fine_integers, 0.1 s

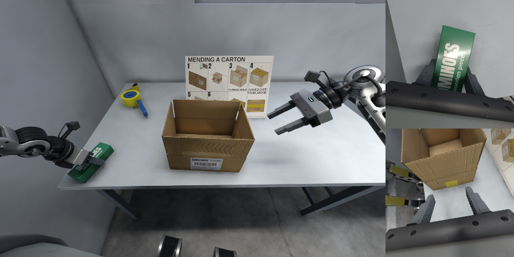R 493 -197 178, -9 70 -71, 99 12 0, 65. L 332 443 22, 34 -5 -94, -16 -99 0, 54. Base. Head 10 46. Camera 119 14 489, 69 12 -72, 18 -98 0
49298,-19673,17780,-16360,-18508,-6772,6473,33231,44268,2175,30575,-2481,5412,5366,0,0,0,1782,7981

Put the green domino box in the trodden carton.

49293,-19673,17759,-16360,-18507,-6772,6473,33231,44267,4225,30584,-2484,5414,4392,1,-13,-3,1787,7978
